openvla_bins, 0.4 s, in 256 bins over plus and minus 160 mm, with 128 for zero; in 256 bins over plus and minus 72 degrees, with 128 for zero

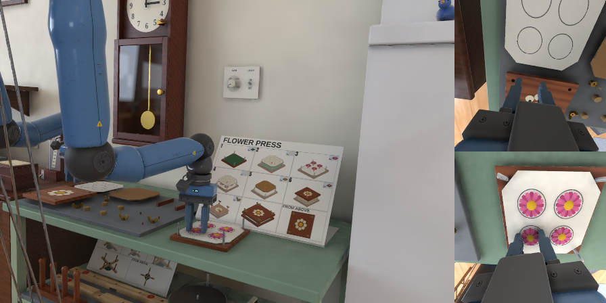R -85 209 1024, -5 99 12, 97 8 -22, 33. L -573 100 1374, -5 99 12, 87 10 -48, 35. Base. Camera 1105, 5 -99 -12

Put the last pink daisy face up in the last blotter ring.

128 129 128 128 128 128 126 128 128 128 128 128 128 94 128 128 128
